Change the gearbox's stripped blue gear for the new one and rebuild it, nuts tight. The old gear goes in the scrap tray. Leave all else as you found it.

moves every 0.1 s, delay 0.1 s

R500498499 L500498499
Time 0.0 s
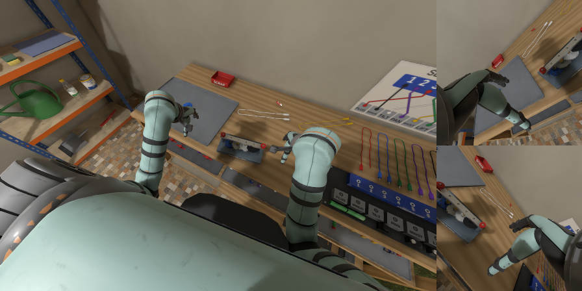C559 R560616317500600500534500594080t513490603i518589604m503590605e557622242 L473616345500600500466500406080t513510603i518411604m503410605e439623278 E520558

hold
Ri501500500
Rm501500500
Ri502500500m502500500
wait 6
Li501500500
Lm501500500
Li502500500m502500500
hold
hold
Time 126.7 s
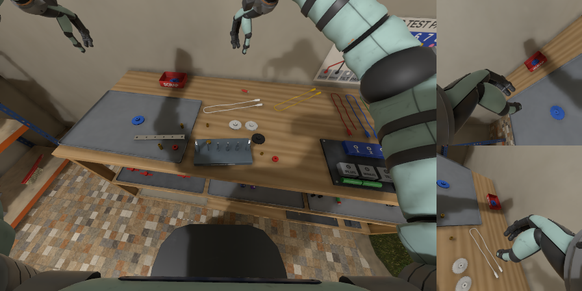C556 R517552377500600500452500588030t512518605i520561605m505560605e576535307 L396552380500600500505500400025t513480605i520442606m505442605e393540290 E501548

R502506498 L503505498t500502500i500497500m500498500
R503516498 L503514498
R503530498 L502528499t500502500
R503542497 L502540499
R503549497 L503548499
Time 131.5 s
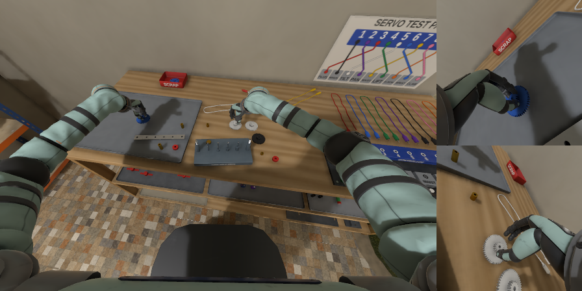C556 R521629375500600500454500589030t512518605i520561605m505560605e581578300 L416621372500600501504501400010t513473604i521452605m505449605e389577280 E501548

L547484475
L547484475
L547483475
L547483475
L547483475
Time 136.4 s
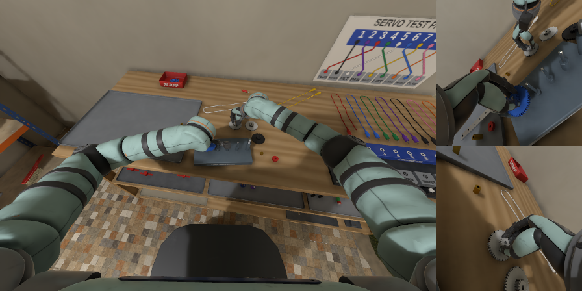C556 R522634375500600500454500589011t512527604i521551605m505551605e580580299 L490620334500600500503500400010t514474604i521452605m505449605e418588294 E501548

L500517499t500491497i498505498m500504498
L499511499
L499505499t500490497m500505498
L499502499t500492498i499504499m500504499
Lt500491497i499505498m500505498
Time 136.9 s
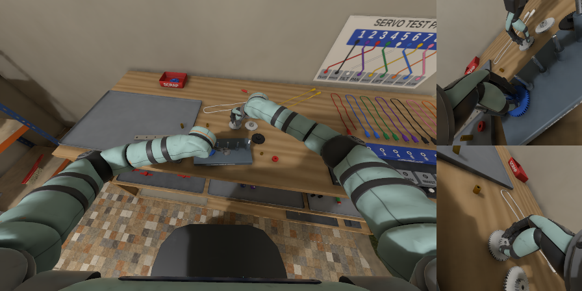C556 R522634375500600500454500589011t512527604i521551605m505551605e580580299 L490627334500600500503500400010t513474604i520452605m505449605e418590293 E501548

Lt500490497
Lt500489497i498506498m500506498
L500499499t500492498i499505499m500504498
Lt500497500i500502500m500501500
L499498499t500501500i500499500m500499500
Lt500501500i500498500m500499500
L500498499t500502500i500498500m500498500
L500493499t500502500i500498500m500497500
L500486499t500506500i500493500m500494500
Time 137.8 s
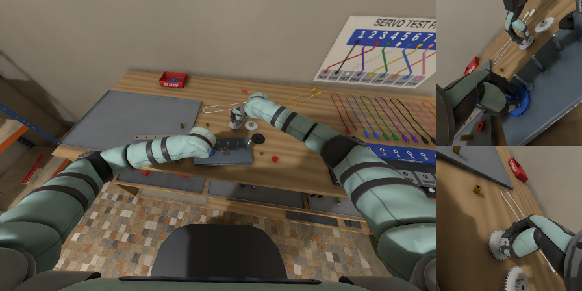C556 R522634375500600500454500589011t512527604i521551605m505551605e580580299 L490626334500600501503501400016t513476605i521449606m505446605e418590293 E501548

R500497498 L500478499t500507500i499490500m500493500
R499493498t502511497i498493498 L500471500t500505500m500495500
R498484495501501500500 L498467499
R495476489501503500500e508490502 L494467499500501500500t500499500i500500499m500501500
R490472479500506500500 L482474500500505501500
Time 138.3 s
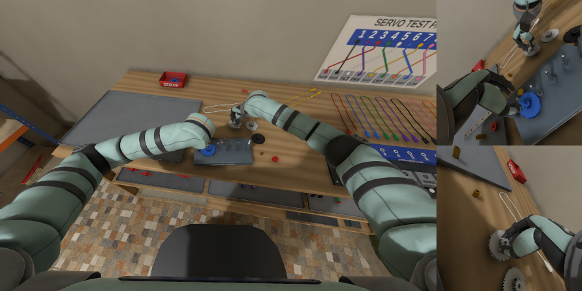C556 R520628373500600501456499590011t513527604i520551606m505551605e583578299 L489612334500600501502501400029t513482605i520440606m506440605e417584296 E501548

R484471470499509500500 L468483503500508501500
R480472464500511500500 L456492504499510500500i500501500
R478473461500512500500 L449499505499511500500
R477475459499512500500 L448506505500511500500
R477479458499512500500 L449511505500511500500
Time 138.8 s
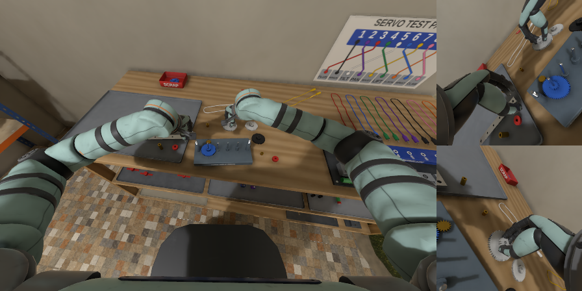C556 R510614354499600501475499597011t513527604i520551606m505551605e585575300 L466609336500600500483500401026t513481605i520442605m506441605e394579284 E501548

R478486458499513499500 L451517505500512500500
R479492459499513499500 L453521505500511500500
R483498467500510500500 L457522504500510500500
R488503477500506500500 L463520503500509500500
R494504487499503499500 L476515502501506501500
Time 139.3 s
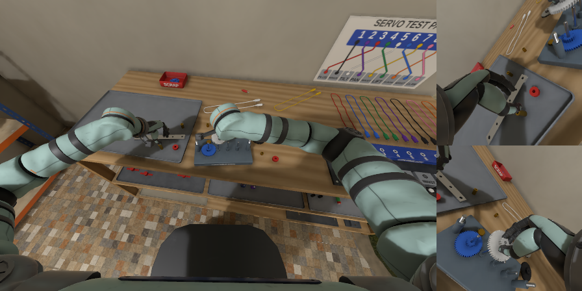C556 R501611336500600501495499600011t513527604i520551606m505551605e576577302 L441620339500600500464500407026t513481605i520442605m506441605e379576266 E501548

R499504495 L489510501501503501500
L497504500500501500500
L500500499
hold
hold
hold
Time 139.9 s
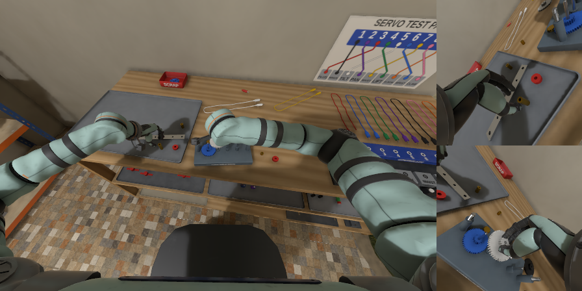C556 R500613334501600500496500600011t513527604i520551606m505551605e575577302 L437623340500600500461500408026t513481605i520442605m506441605e378577264 E501548

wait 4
L502498499
hold
hold
Rt500511497i499493498
hold
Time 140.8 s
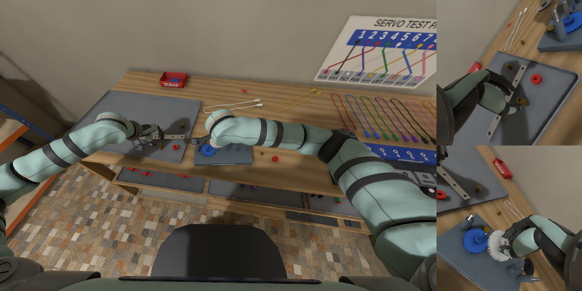C556 R500613334501600500496500600011t513527604i520551606m505551605e575577302 L438623340500600500461500408026t513481605i520442605m506441605e378577264 E501548

L501499499
R502499498 L502504499
L502509498
R503500498 L502513498
R503501498 L501514499t500497500i500502500m500503500
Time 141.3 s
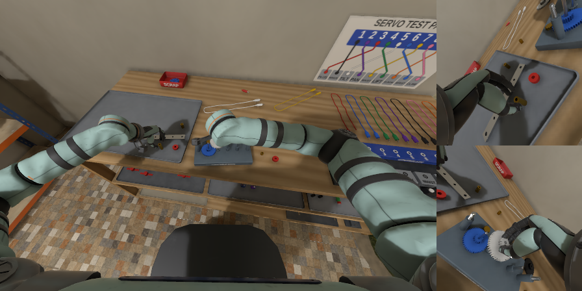C556 R501613334501600500496500600011t512527604i520551606m505551605e576578301 L438628340500600500461500408026t513481605i520442605m506441605e379579263 E501548

R502502498 L501512499t500495500i500504500m500505500
R501503498 L501509499t500495500i500504500m500505500
R501503498 Lt499495500i500504500m500505500
R501504499 L501500499t499495500i500504500m500505500
Lt500495500i500504500m500505500
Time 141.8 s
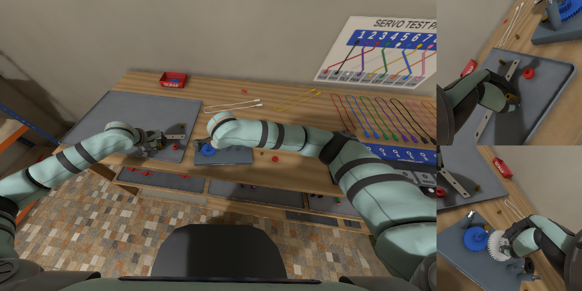C556 R501614334500600501496499600011t512527604i520551606m505551605e576578301 L438632340500600500461500408014t513474605i520447605m505448605e380582263 E501548

Lt500495500i500505500m500505500
Lt500499500i500505500
Li500505500m500500499
Li500505500
Li500505500
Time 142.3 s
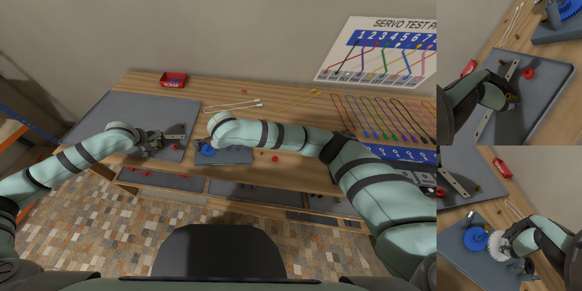C556 R501614335500600501495499600011t512527604i520551606m505551605e576578302 L438632340500600500461500408009t513473605i520453606m506450605e380582263 E501548

L500498500t500497499i499501500m500501500
Lt501492498i499501499m500504499
L500499500t501488496i499503498m499506498
Li499504498
Lt501492498m500505498
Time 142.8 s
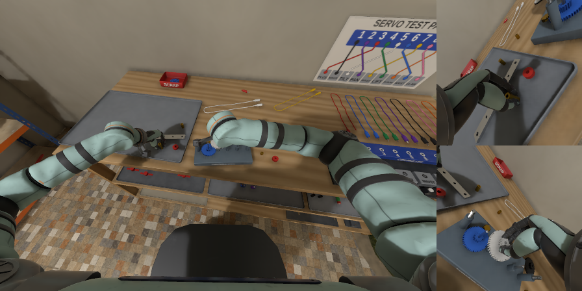C556 R501614335500600501495499600011t512527604i520551606m505551605e576578302 L438632340500600500461500408005t513470604i520454605m505450605e380582263 E501548

Li499503499
R501503499 Lm500505498
R501501500
hold
R500500499
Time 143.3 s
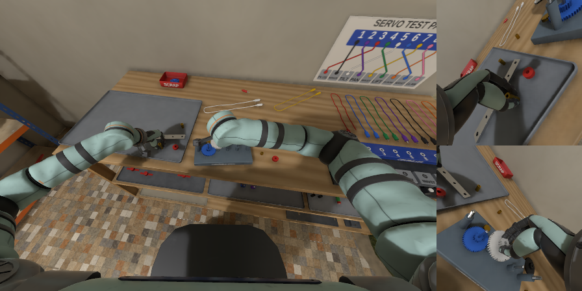C556 R501614335500600501495499600011t512527605i520551605m505551605e576578301 L438632340500600500461500408006t513471605i520454605m505450605e380582263 E501548

R500500498
R500501497
hold
R501500497
R503500498t502511497m500496499
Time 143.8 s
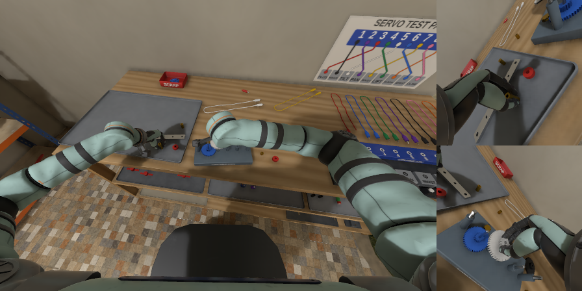C556 R501614334501600501496499600011t512527604i520551606m505551605e576578301 L438632340500600500461500408006t513471605i520454605m505450605e380582263 E501548

Lt499493498
R503500499
hold
R501500500
hold
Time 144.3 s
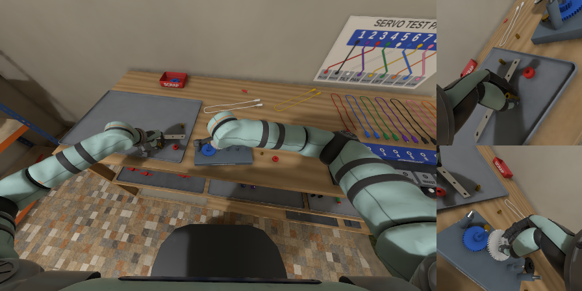C556 R501614334500600501495499600011t513527605i520551606m505551606e576578301 L438632340500600500461500408006t512471605i520454605m505450605e380582263 E501548

R500501499
R500502498
R501501498
hold
hold
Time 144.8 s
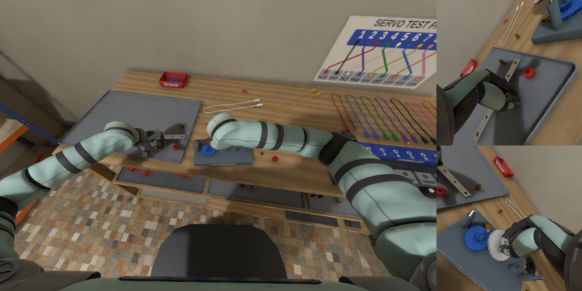C556 R501615334501600500495500600011t513528605i520552606m505551606e576579301 L438632340500600500461500408006t512471605i520454605m505450605e380582263 E501548

R501502499
R501507499
R501512498
R501516498
R502516499
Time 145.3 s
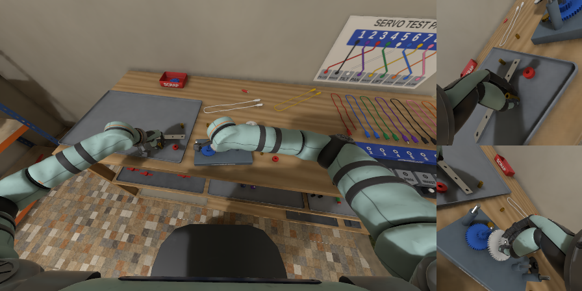C556 R501621334501600500496500600011t513528605i520552606m505551606e576582299 L438632340500600500461500408006t512471605i520454605m505450605e380582263 E501548

R501514499
R501509499
R501505498
hold
hold
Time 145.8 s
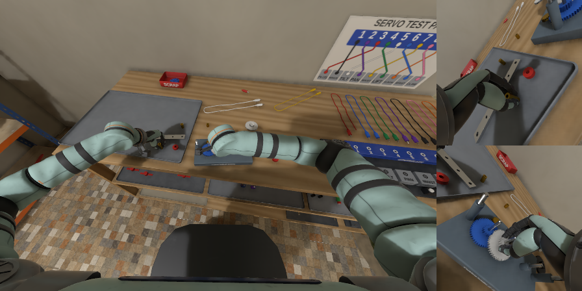C556 R501626334501600501496499600011t513528605i520552606m505551606e576584298 L438632340500600500461500408006t512471605i520454605m505450605e380582263 E501548

R501499499t500508497i499494498m500497498
R501498499t500503499i500498499m500499499 L501498499
Rt500499500i500501500m500501500 L501495499
Rt500499500i500501500m500501500 L502492499
R501493498t500498500i499502500m500502500e501495503 L506485499500499500500
R501488498t500498500i500503500m500503500e501492504 L512477498500497500500
R501480499t500495500i499506500m500506500 L523472496500495500500
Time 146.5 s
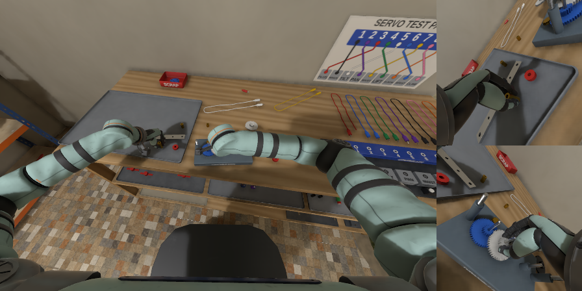C556 R501624334501600500495500600016t513526605i521555606m505553606e576582299 L440628339500600500463500407006t512471605i520454605m505450605e380580264 E501548

R502473500t500493500i500508499m500508500 L533469495500493500500
R508474505500498500500i500505500m500506500 L538469495500491500500
R514478512500496501500 L540470495500490501500t501491497i499504498
R523488521500494501500 L542471495500490500500t501490497m500506497
R531496529500491500500i500499500 L543473495500490500500i499504498
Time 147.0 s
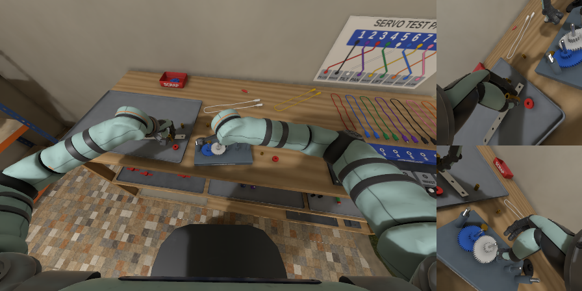C556 R505612338500600500491500600030t513519605i520561606m505561606e583576300 L458612338500600500478500402005t512471605i520455605m505450605e391580280 E501548

R535503532500489500500 L546480494500490500500
R536507533500489500500 L547488493500490500500
R536512533500490501500 L546494493500489500500
R535515533500490501500 L542498494500490500500
R535517532501489500500 L531504495500493500500
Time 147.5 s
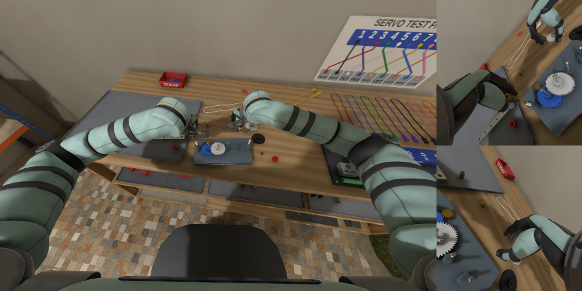C556 R523617357500600499472501596030t513518605i520561606m505561606e595575295 L483605335500600500498500400005t512471605i520455605m505451605e413579297 E501548

R534518531501490500500 L519507497500495500500
R530518528501491500500 L508509498
R525517524501492500500 L502510498t500491497i499503499m500505498
R516513515500495500500 L499508498t500493498i499502500
R507508507500498500500 L498505499
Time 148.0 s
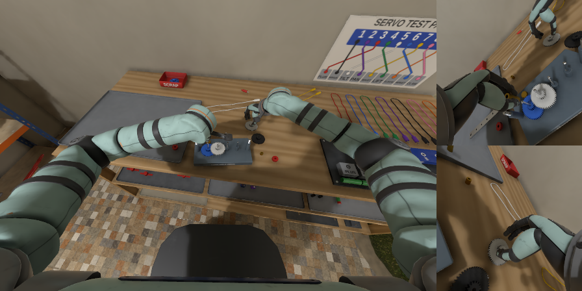C556 R540627372500600500455500589030t513518605i520561606m505561606e596576294 L490611334500600500504500400005t512471605i520455605m506450605e419582298 E501548

R502503502 L499502499i499503499
hold
hold
hold
hold
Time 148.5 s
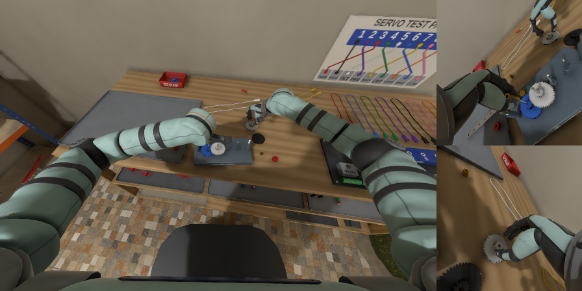C556 R541629374500600500454500589030t513518605i520561606m505561606e595577294 L490612334500600500504500400006t512471605i520454605m506450605e419582297 E501548

hold
hold
hold
hold
R499498499 L499498498
hold
R499498499
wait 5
R500504498
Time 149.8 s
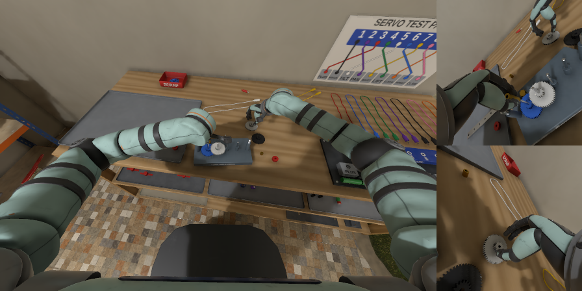C556 R541629374500600500454500589030t513518605i520561606m505561606e595577294 L490612334500600500504500400006t512471605i520454605m506450605e418582297 E501548

R501510497t500503500i500496500m500497500 L500499499
R501511497t500505500i500493500m500494500 L500500499
R500509498t500505500 L501501499
R500505499t500505500i500493500m500494500 L501502499
Rt500504500i500493500m500494500 L500503499
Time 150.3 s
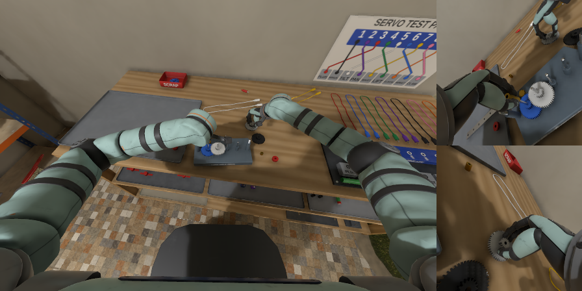C556 R541634373500600500454500589018t513523605i520554606m505555606e594579293 L490613334500600500504500400006t512471605i520454605m506450605e419583297 E501548

Rt500504500i500493500m500494500 L499503499
Rt500504500i499493500m500494500 L500502499
Rt500500499i499498499 L500500499
Rt500505498i499496498m500498498
Rt501510497i499495498m500497498
